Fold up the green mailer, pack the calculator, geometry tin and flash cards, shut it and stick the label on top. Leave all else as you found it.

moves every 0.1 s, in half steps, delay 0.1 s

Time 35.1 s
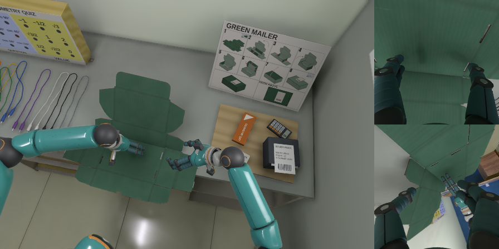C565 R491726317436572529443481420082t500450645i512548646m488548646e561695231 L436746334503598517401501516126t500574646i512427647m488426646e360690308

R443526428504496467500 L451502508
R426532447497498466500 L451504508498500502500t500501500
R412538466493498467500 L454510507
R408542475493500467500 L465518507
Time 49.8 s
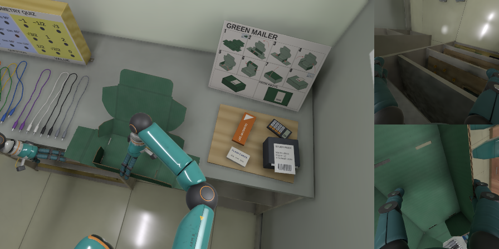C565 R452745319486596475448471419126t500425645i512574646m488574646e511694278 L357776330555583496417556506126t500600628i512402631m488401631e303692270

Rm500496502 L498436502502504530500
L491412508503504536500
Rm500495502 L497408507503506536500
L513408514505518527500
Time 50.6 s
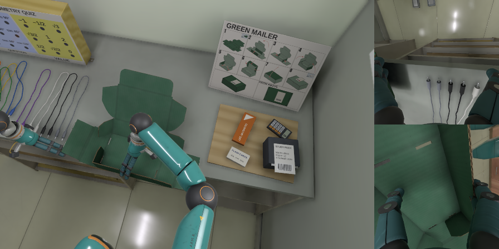C565 R452745319486596475449471419126t500425645i512574646m488575647e511694278 L363744333521598497407521530126t500600628i512402631m488402631e305675276

L545476522508526490500
Rm500494502 L544484518509524484500m500498498e511504514
L546486517511524482500e508502511
Rt500503502 L550488517511524482500
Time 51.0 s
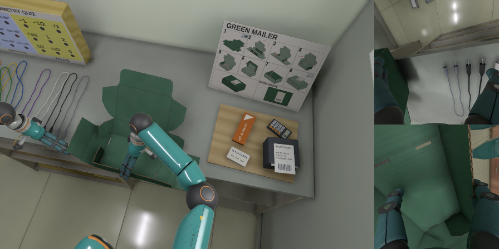C565 R452745319486596475449471419126t500425645i512574646m488574647e511694278 L372738338527596499416524549126t500600628i512402631m488402632e309676281

L550490517510524480500m500497497
L542496518510524480500
L536502517510524480500
L534502518510524478500
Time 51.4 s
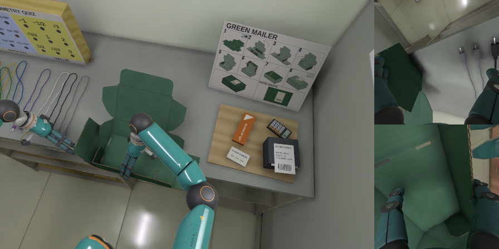C565 R452745319485596475449471419126t500425646i512574646m488574647e511695278 L382736341541591500431531566126t500600628i512402631m488402631e311679283

Rt500503501 L538500517510524478500m500496497
L540502515510524476500
L541504512507526474500m500496497
Rm500495501 L541504512505526475500
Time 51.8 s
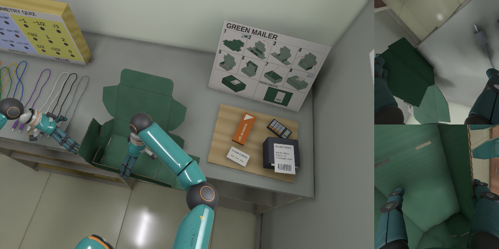C565 R452745319485596475449471419126t500425646i512574646m488574647e511695278 L391736344556583498451536580126t500600628i512402631m488400630e314685285

Rt500503501 L543502510505524475500
L544504506501524473500
Rm500496502 L545506503499524472500
Rt500503501 L547506503497524472500m500499499
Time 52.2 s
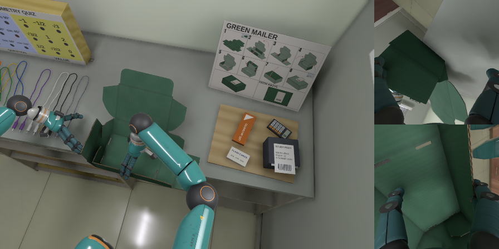C565 R452745319486596475449471419126t500425645i512574646m488573646e511695278 L400736345570570487475541588126t500600628i512402631m488399630e320694289

L547504501497524474500
L547502499497524476500
L548504497497522476500m500499499e553522522
L562508492498522478500m500499499e560524523
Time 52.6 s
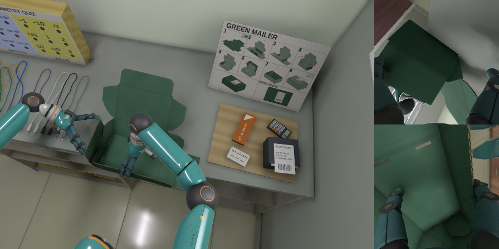C565 R452745319486596475449471419126t500425645i512574646m488574646e511695278 L411737345579555472500545589126t500600628i512402631m488400630e331702294

Rt500502501 L571512486498520480500e563526520
L551512488498512488500
Lm500500499
hold
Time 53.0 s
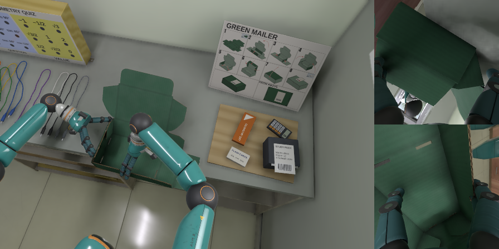C565 R452745319486596475449471419126t500425646i512574646m488574646e511694278 L422738342580545461517545587126t500600628i512402631m488400630e342706298

Lm500499499
hold
L505504503500500500500t500499501i500501501m500501501
L512502500499504496500t500496503i500503503m500504503
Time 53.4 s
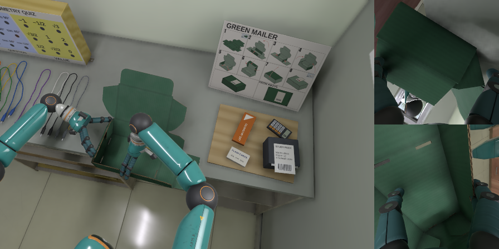C565 R452745319486596475449471419126t500425645i512574646m488574647e511694278 L422738342581544461518546587126t500600628i512401631m488401630e343707298

L515498495501504494500t500491506i500508505m500509506
L509494494505498495500t500483510i500514509m500515510
L501492496507494496500t500483510i500515509m500515509
L499492494508492498500t500480510i500518510m500517509
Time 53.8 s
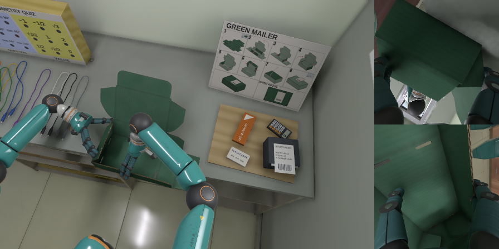C565 R452745319486596475448471419126t500425645i512574646m488574647e511694278 L423737341582542461520543588126t500589635i512407635m488409636e343708298

L499492494506492499500t500485507m500514507
L499492494506494499500t500479508i500524509m500520507
L497494494506494499500t500481507i500523509m500518506
L496496493504492499500t500479507i500525509m500519506
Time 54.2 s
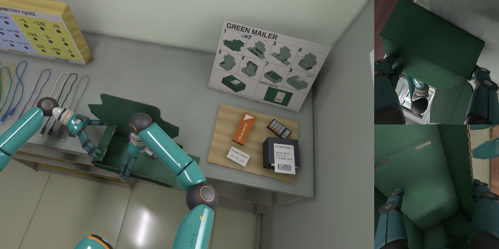C565 R452745319486596475448471419126t500425645i512574646m488574647e511694278 L422735339584543465517539590126t500572644i512419641m488428645e338708295

L498498492504492501500t500480506i500524509m500515505
L501502494511492502500t500477506i500526509m500515505
L505508495515492501500t500484505i500519506m500505502
L507510495516492501500t500490502i500513503m500499499
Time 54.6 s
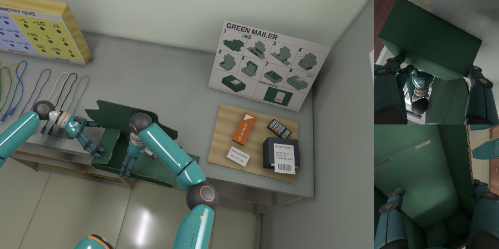C565 R452745319486596475449471419126t500426646i512574646m488574646e511694278 L422735339585545474511534593106t500564649i512433648m488447651e332708291

Rt500501500 L507512493518494500500t500496500i500506501m500493498
L506514491520496500500t500500499i500504501m500491498
L505514493518496499500t500501500i500503501m500491498e479502486
Lt500502500i500501500m500493498
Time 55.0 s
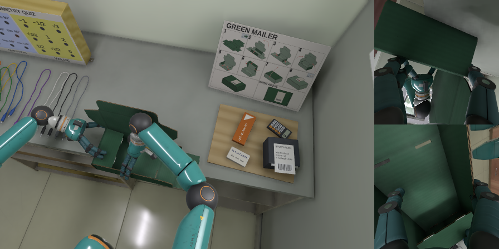C565 R452745319486596475449471419126t500425645i512574646m488575646e511694278 L422736338586547481508524597113t500566647i512432647m488440650e329709289

Lt500502500m500495498
Lt500501500i500499500m500496499
Rt500502501 Lt500501499m500497499
L497510496504492501500t500499499i500501500m500499499
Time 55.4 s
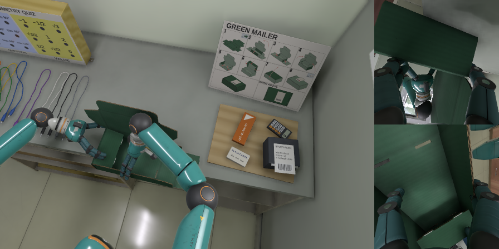C565 R452745319486596475450471419126t500425645i512574646m488575646e511695278 L422736338586547482508522597120t500570647i512432647m488433648e328709288

Rm500494502 L487510496502476502500
Rt500503502i500499501 L479508498503466506500t500505500i500495500m500494500
L479504496507468515500t500499500i500501500m500499500
L483502495505472524500t500498500m500502500
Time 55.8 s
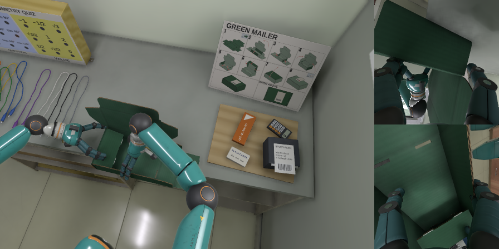C565 R452745319486596475449471419126t500425646i512575647m488574646e511695278 L419736337586552501487520597125t500572646i512431647m488429647e319706283

L487506494497472525500t500498500i500501500m500503500
Rt500503501 L489510494490472524500t500496500i500504500m500503500
L490510492489474525500t500498500i500502500m500501500
L492508491489474525500t500491502i500508502m500506501
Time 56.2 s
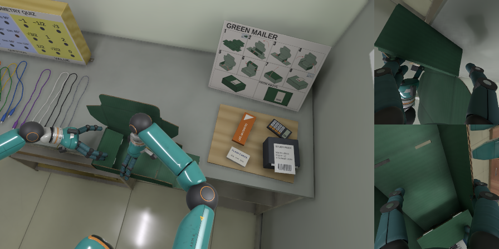C565 R452745319486596475450471419126t500425646i512575647m488574646e511695278 L417737336576564512467522592117t500568646i512433646m488434647e315697283

Rt500502501i500498501m500494503 L495506493489472525500t500481503i500516503m500515502
L497506494489472525500t500481502i500517503m500515502
Rt500502500i500497500 L497506496490472524500t500475500i500524502m500519501
Rt500502500m500494502 L497504496490472524500t500487499i500518501m500511500
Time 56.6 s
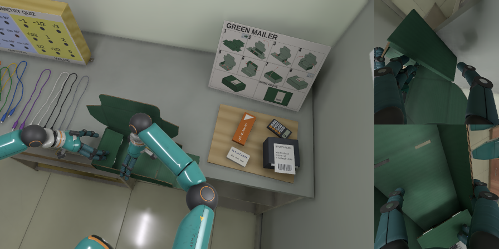C565 R452744319485596475450471419126t500425646i512575647m488574647e511695278 L416737334561577518446523581088t500549649i512440648m488448649e315690286

L500504498488472523500t500488498i500520500m500511499e525482526
Rt500502501 L500502500488472523500t500500499i500511500m500501499
L500502500489472525500t500499498i500514499m500504498
Ri500500501 L502502500489472525500t500497497i500517498m500508497
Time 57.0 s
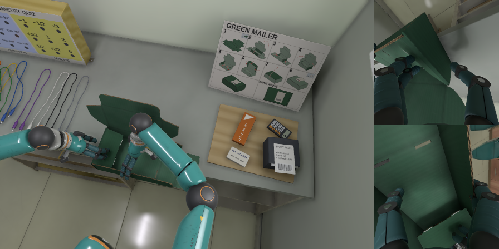C565 R452745319485596475450471419126t500425645i512573646m488574647e511694278 L415737332544587521428520567066t500537647i512450648m488458648e320686291

Ri500501500m500494502 L504502501489470525500t500497498i500515499m500507498
L506502501489470525500t500500499i500511499m500502499
Rt500503501 L507502503489472525500
L507502503489472525500
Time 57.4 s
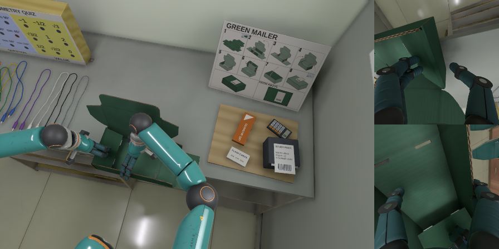C565 R452745319485596475450471419126t500425645i512574646m488574647e511694278 L417737332522596520412510546056t500535645i512460646m488464646e333685300

L509504502486472523500
Rt500503502 L511504504486474523500
Rt500504502i500500501 L509504506488474523500
Rm500493502 L511512512490478522500
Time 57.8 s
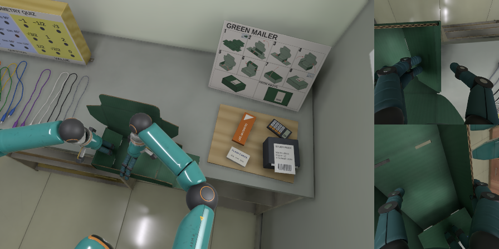C565 R452745319486596475450471419126t500425646i512574646m488574646e511694278 L418737332504599513404500529055t500536645i512463646m488464646e342684304

L515530524491488518500
L512546520492496512500t500496500i500506500m500504500
Ri500498500 L498558498491500506500
L491552483493500504500t500496500i500506500m500505500
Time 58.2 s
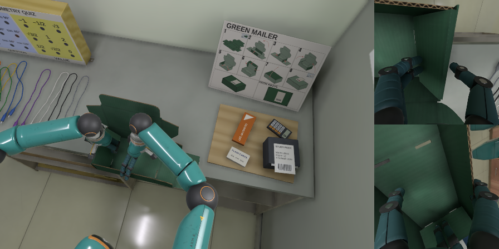C565 R452745319486596475450471419126t500426646i512576647m488574646e511694278 L420743334493600506403492521051t500534645i512466646m488465646e353686307

Rt500503501i500497500 L491530487t500496499i500505500m500505500
Lt500501501i500500501m500501501
Rm500493503 L500504502t500502501
Lt500494501
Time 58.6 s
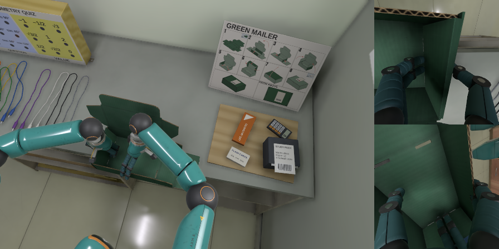C565 R452745319486596475450471419126t500426646i512573646m488574646e511694278 L419748332492600504403491522046t500532645i512468646m488468647e353689307

Ri500500501m500493503 Lt500488500
Lt500487500
Lt500487500
Lt500495500i500502500m500502500
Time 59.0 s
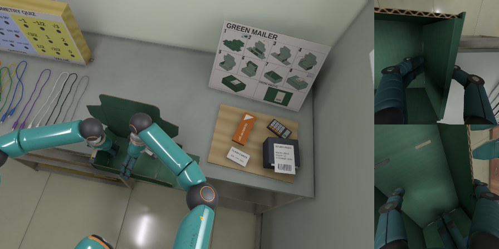C565 R452745319486596475450471419126t500426646i512575647m488575646e511694278 L419749332492600504403491522036t500520646i512467647m488467647e353689307

Lt500493496i500509498m500509498
Lt500484491i500518496m500518496
Lt500476487i500522494m500523494
L502500502499500496500i500515495m500516495
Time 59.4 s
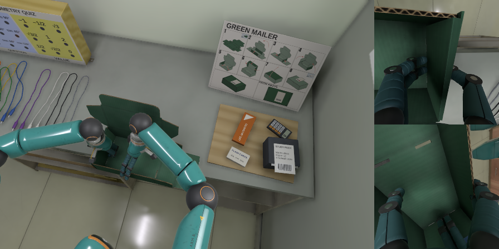C565 R452745319486596475449471419126t500425646i512575647m488574646e511694278 L418749332491600504403490522021t500515644i512477645m488477645e353689307

L504498501498502492500t500476488i500511497m500512497
Rm500492503 L504496501498502488500t500477489i500507499
L504494501498502488500i500506500m500507499
L502494502498500488500t500479489i500508499m500508498
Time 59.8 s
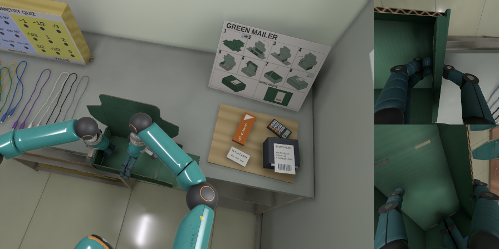C565 R452745319486596475449471419126t500425646i512575647m488574646e511694278 L416749332496600503403496522004t500508642i512486643m488486643e350690306

L500494502497500486500t500479489i500510498m500510497
Rt500504502i500498501 Lt500479488i500511496m500512496
L502496502499502494500t500479488i500513495m500513495
Ri500498500 L504500501t500478488m500514495
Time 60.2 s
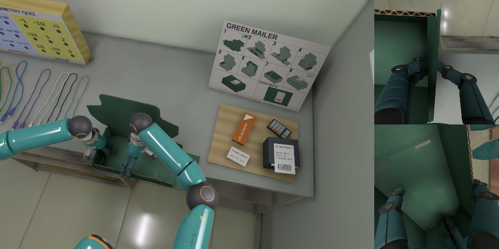C565 R452745319486596475449471419126t500425646i512574647m488574647e511694277 L416749333503600501402502522004t500506643i512485645m488485645e346690304

L504508501i500514495
Ri500498500 L504512501
L504514501498500500500
Rt500503501
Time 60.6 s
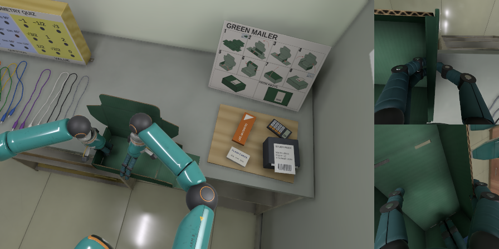C565 R452745319486596475449471419126t500425646i512573647m488574647e511694277 L416749333504600502403504522003t500506643i512485645m488485645e345691304

hold
hold
Ri500501500 L506504501501500504500t500488494i500508497m500508497
L506496501502500508500t500499500i500501500m500501500
Rt500503501 L506490501t500501500i500499500m500499500
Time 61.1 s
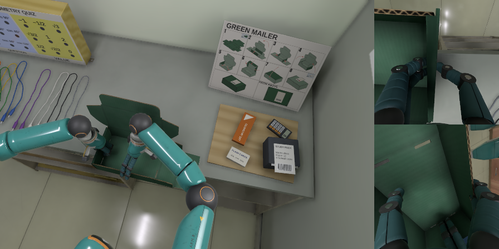C565 R452745319486596475449471419126t500425646i512573646m488574647e511694278 L416749333502600501402502522004t500507644i512485645m488485645e346690305

L506482501t500502499i500497500m500497500
L504460501t500502499i500496500m500496500
L501438504t500508499i500493500m500493500
Rt500502501 L491424506t500521500i500482501m500482501
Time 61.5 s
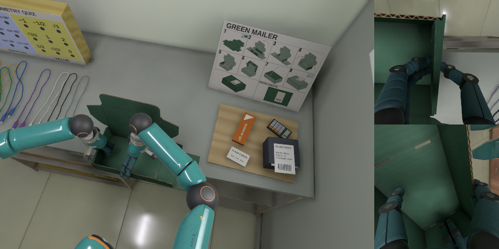C565 R452745319486596475449471419126t500425646i512574646m488574647e511694278 L417745332501600502402500522013t500512645i512481645m488481645e347688305

L477424509t500531500i500472500m500472500e484452501
L458456512t500526501i500470499m500472499
L446492515t500514501i500484500m500488500
L461514510m500501500
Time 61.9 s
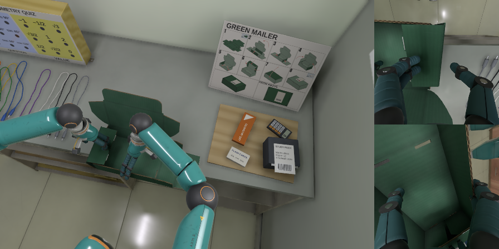C565 R452745319485596475449471419126t500425646i512574647m488573647e511694278 L412730334501600502402500522067t500540645i512455646m488455646e343680305

Rm500494502 L487520507i500501501m500506501
L498526502i500503501
L498532502i500505501
L496538503i500506501m500504500
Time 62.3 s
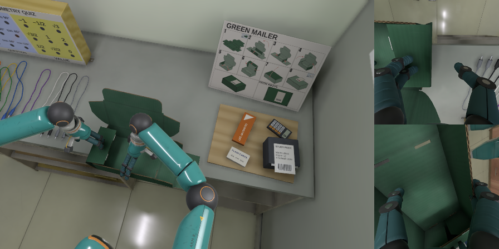C565 R452745319485596475449471419126t500425645i512574647m488573647e511694278 L407731335503600502403502522077t500545646i512447646m488454646e339680303

L494544503i500508502m500504501
L493542504i500509502m500505502
Rm500496501 Li500512502m500507502
L489538504i500514501m500510502
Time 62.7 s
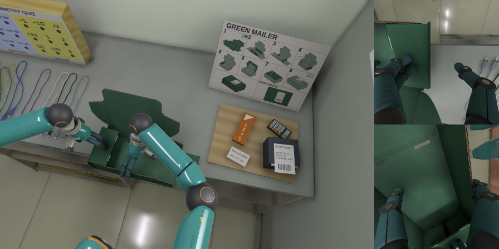C565 R452745319485596475450471419126t500424645i512574647m488573647e511694278 L408732334506600502403506523080t500545646i512444646m488451645e338681303

Li500516501m500511502
Rm500497501 Li500518502m500512503
Li500519502m500513503
Li500520501m500513503
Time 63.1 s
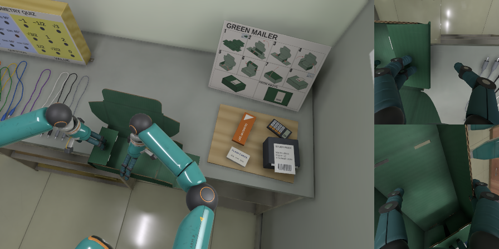C565 R452745319485596475449471419126t500424645i512574647m488572647e511695278 L408733334507600502403507523079t500545646i512445646m488452645e337682302

Rm500498501 Li500520501m500513503
Li500520500m500512502
Li500520500m500512502
Li500520500
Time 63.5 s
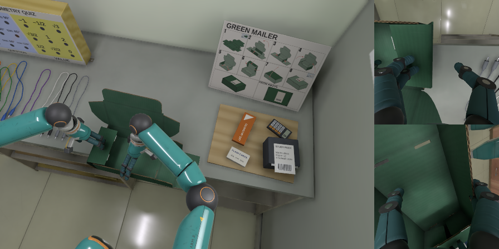C565 R452745319485596475450471419126t500424645i512574647m488573647e511695278 L409732334508600502403507523074t500545646i512449646m488457646e337681302

Lm500508502
L489540504i500514500m500505501
L498524502501498504500t500497500i500509501m500500501
Rm500498501 L508508500500498490500t500496500i500510501m500503501
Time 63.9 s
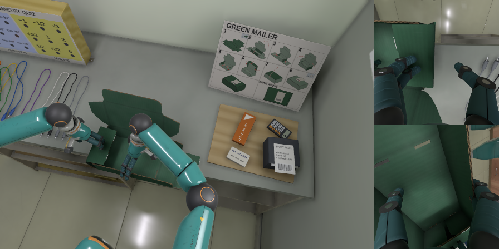C565 R452745319485596475450471419126t500424645i512574647m488574647e511695278 L409732334507600502403507523071t500545646i512453646m488460646e337681302

Rt500503501 L511506502498500478500t500496499i500506500m500503500
Rm500497502 L509508506497500472500t500493500i500507500m500505500
L509510506494502469500t500495500i500505500m500505500
L510512508492502467500t500493500i500508500m500505500
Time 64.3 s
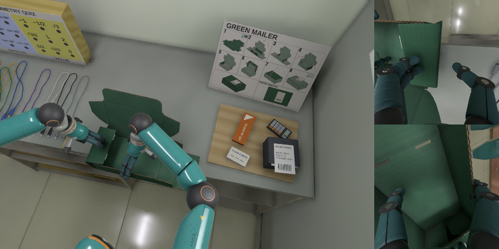C565 R452745319486596475449472419126t500426646i512574646m488575646e512695278 L411733334524597500405524522060t500540645i512460646m488464647e332684299

Ri500501500 L514512508491502465500t500490500i500512500m500505500
Rm500495502 L515510505491500465500t500495500i500506500m500505500
L517510505495500474500t500495500i500505500m500505500
Ri500499500m500495501 L521508502497500486500t500495499m500503499
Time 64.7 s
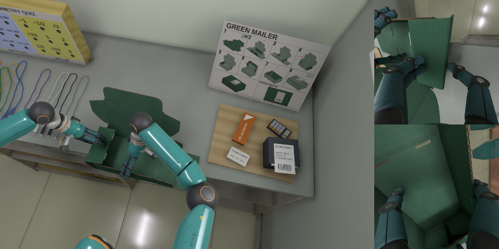C565 R452744319485596475449471419126t500426646i512575646m488575647e511694278 L414734335548587494415548522043t500531646i512470647m488470647e327691295

L527506501499500496500t500485495i500511497m500510497
Rm500495501 L527508501501500506500t500476491i500517495m500516495
L520506500504500520500t500481493i500514496m500513496
Rt500503501 L514504499506498529500t500490498i500509499m500507499e536470530
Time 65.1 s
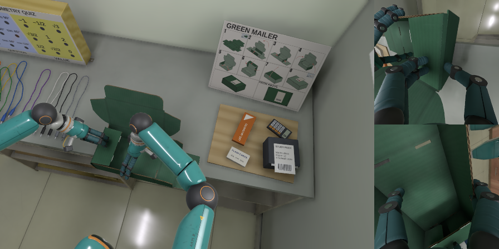C565 R452745319485596475449471419126t500425645i512574646m488574646e511694278 L419734335552585493417552521023t500520643i512479644m488480644e329693296

L514506499507498535500t500494499i500504500m500501501
L515510501507498537500t500497500i500500502m500497502
Rt500504502 L513516504508498539500t500497499i500498502m500495502
L511520504510498539500i500496503m500494503
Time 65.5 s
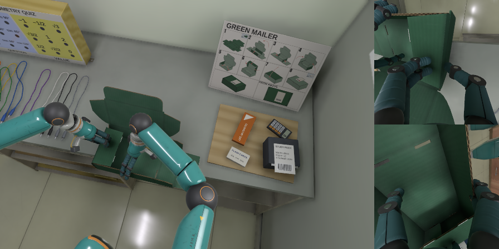C565 R452745319486596475449471419126t500425645i512574646m488573646e511695278 L420733335531595498407531522023t500523645i512482643m488485643e337686302

Rt500505502m500497502 L507526505510498539500t500497499m500494502
L503530506507498535500t500499500i500495504m500494503
L499532506505498526500i500494504m500493503
hold
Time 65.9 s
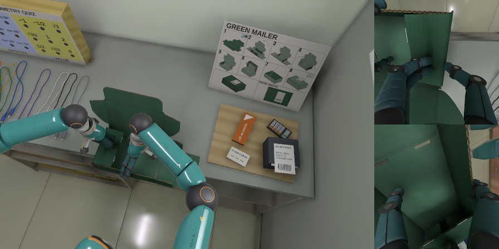C565 R452745319485596475449471419126t500424645i512574646m488574647e511695278 L422733335507600504403506523023t500523645i512483642m488484643e349682307

hold
Rt500506502 L483514507506508497500
L475498507512518487500t500501500i500492505m500491504
L474498505515522481500t500508501i500488504m500487503
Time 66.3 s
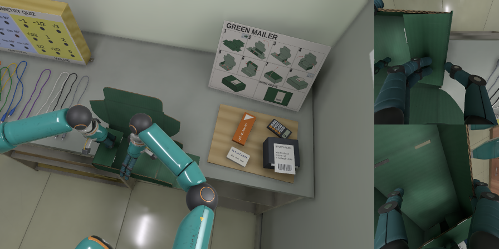C565 R452745319485596475449471419126t500425645i512574646m488574647e511695278 L421732335505600506403504525025t500523645i512481643m488482644e348681307

Rt500505502m500496501 L480504502514524479500t500506501i500494502m500494501
L486508501512524479500t500512500i500487501m500488500
Rt500505502 L488512500512524479500t500503500i500494501m500496500
Rt500506503m500495502 L488514500514526479500t500509500i500486500m500490500
